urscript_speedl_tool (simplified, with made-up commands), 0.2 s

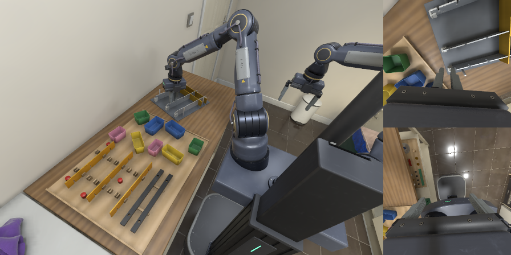R 525 411 644, 0 100 0, 90 0 -43, 110. L -15 585 794, 0 100 0, 91 0 42, 16. Base. Camera 695, 10 70 71, 99 -15 0

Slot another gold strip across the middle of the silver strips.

right: speedl(in_tool([0.000, 0.000, 0.000, 0.00, 0.00, 0.00]), a=5)
right: rq_move(0)
left: speedl(in_tool([-0.114, -0.205, 0.000, 0.00, 0.02, 0.42]), a=5)
left: rq_move(218)
set_base([0.000, 0.000, 0.00])
